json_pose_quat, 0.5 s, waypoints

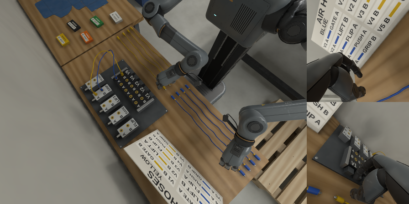R 505 -8 89, 2 -27 -96, 96 -28 10, 11, tips 16 27 123, 25 65 125, 6 44 75, -13 40 67. L 521 449 83, -1 42 -91, -98 -20 -8, 11, tips 16 -27 124, 25 -65 125, 6 -44 75, -13 -40 67. Base. Camera 729 240 754, -18 -29 -94, -78 62 -5
{"right": {"position": [0.505, -0.008, 0.089], "rotation": [0.115, 0.795, 0.591, -0.071], "gripper": 0.011, "thumb": [0.016, 0.027, 0.123], "index": [0.025, 0.065, 0.125], "middle": [0.006, 0.044, 0.075], "ring": [-0.013, 0.040, 0.067]}, "left": {"position": [0.521, 0.449, 0.083], "rotation": [0.164, -0.762, 0.612, 0.136], "gripper": 0.011, "thumb": [0.016, -0.027, 0.124], "index": [0.025, -0.065, 0.125], "middle": [0.006, -0.044, 0.075], "ring": [-0.013, -0.040, 0.067]}, "base": [0.000, 0.000, 0.000]}

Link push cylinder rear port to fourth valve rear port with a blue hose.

{"right": {"position": [0.488, 0.059, 0.062], "rotation": [0.237, 0.756, 0.584, -0.176], "gripper": 0.010, "thumb": [0.016, 0.027, 0.124], "index": [0.026, 0.065, 0.124], "middle": [0.006, 0.044, 0.074]}, "left": {"position": [0.488, 0.541, 0.062], "rotation": [0.295, -0.736, 0.572, 0.212], "gripper": 0.010, "index": [0.024, -0.065, 0.125]}}
